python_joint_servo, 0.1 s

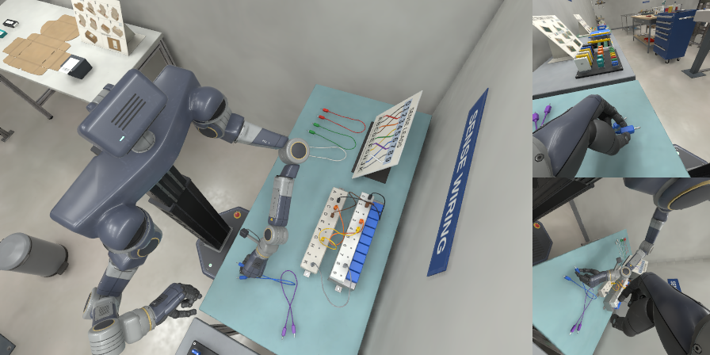R joints 106 56 -51 122 120 -107 -89, 281 -304 347, 56 10 -82, -18 98 0, 14, tips 15 26 124, 15 68 125, 6 43 74, -10 40 66, -22 39 59. L joints 10 58 -107 76 -73 39 155, 287 -135 51, -48 -8 -87, -14 99 -1, 1, tips 16 -35 124, 18 -57 126, 7 -44 64, -10 -41 57, -21 -40 52. Torso joints 736. Base. Camera 574 -203 1222, -29 35 -89, 89 44 -12
right.servo_j([1.857, 0.986, -0.884, 2.132, 2.099, -1.859, -1.559])
right.gripper.move(0.014)
right.move_thumb(0.015, 0.026, 0.124)
right.move_index(0.015, 0.068, 0.125)
right.move_middle(0.006, 0.043, 0.074)
right.move_ring(-0.010, 0.040, 0.066)
right.move_little(-0.022, 0.039, 0.059)
left.servo_j([0.182, 1.020, -1.865, 1.331, -1.276, 0.673, 2.700])
left.gripper.move(0.001)
left.move_thumb(0.016, -0.035, 0.124)
left.move_index(0.018, -0.057, 0.126)
left.move_middle(0.007, -0.044, 0.064)
left.move_ring(-0.010, -0.041, 0.057)
left.move_little(-0.021, -0.040, 0.052)
torso.move(0.736)
base.move(0.000, 0.000, 0.000)

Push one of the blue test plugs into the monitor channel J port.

right.move_little(-0.021, 0.039, 0.059)
left.servo_j([0.223, 1.131, -1.839, 1.472, -1.318, 0.679, 2.809])
left.gripper.move(0.000)
left.move_thumb(0.018, -0.044, 0.122)
left.move_index(0.018, -0.046, 0.122)
left.move_middle(0.006, -0.045, 0.063)
left.move_ring(-0.010, -0.041, 0.056)
left.move_little(-0.021, -0.041, 0.051)
